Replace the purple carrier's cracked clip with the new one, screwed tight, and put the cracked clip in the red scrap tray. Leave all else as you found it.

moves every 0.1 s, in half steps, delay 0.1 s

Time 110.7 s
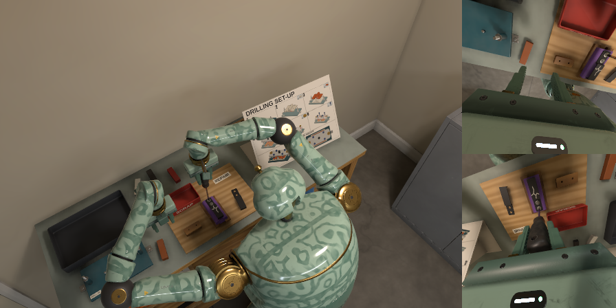C553 R462775428500600501409500460033e532731444 L427785387499600500584501554050e410751320

R499498499499618499500
R500498500499616499500
R500498500501618499500
R500500500501616499500
R501500499499608499500
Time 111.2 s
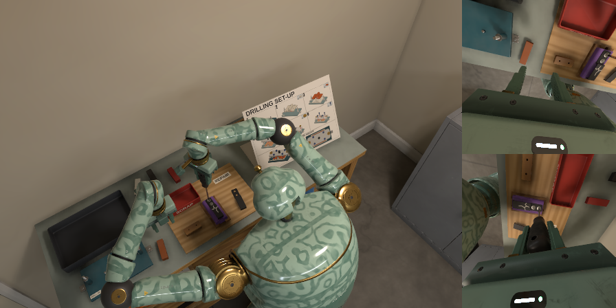C553 R462775428500600501424500565033e531731443 L427785387499600500584501554050e410751320

R501504499499568499500
R500506500500516500500
R501504499501456501500
R501502499500410503500
R501502499499390501500
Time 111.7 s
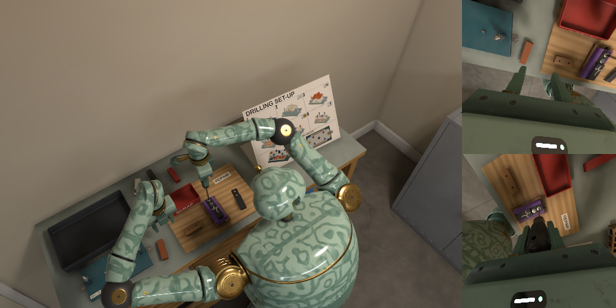C553 R462776427500600501454499589033e531731443 L428785387499600500584501554050e410751320

R501502499501386501500
R501502499501386501500
R503502500500384503500
R503504500500386503500
R500504500501386501500
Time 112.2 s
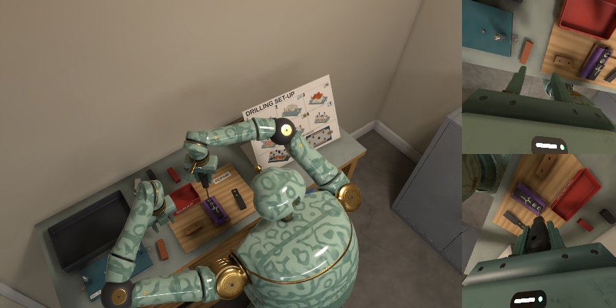C553 R462776427500600501400500503033e532731444 L427785386499600500584501554050e410751320

R500502500501386501500
R501502501501386501500
R501504501500386503500
R501502501500384503500
R500502500501384501500
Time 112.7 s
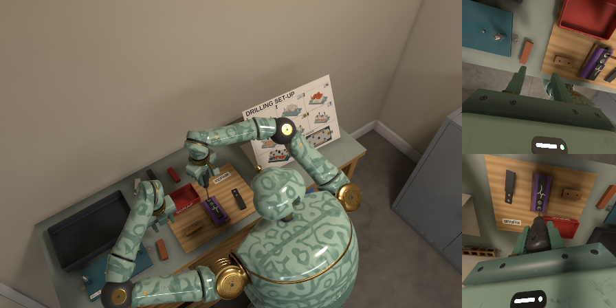C553 R463776428500600501449500414033e532731444 L428785387499600500584501554050e410751320

R499502501501386501500
R499502501501386501500
R500502500501386501500
R500502500501384501500
R500502500500384500500
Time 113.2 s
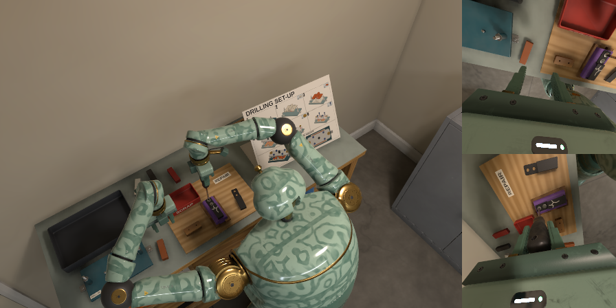C553 R462776428500600501552501414033e532731444 L428785387499600500584501554050e410751320

R499502501500386500500
R500502500500386503500
R499502499500386503500
R499502499501394501500
R499502499500432500500
